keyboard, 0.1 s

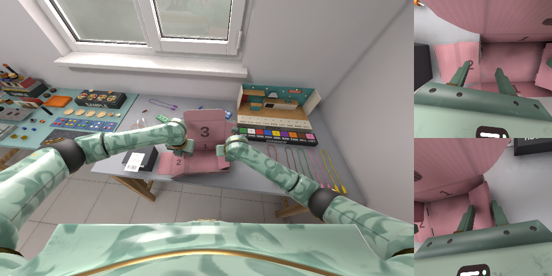R 86 596 338, -9 90 43, 100 7 6, 38. L -107 571 322, 1 99 16, 98 2 -19, 58. Base. Head 0 54. Camera 652, 0 81 58, 100 0 0

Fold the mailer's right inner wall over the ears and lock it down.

R> x5 L> r5 s4 e4 j1 z8
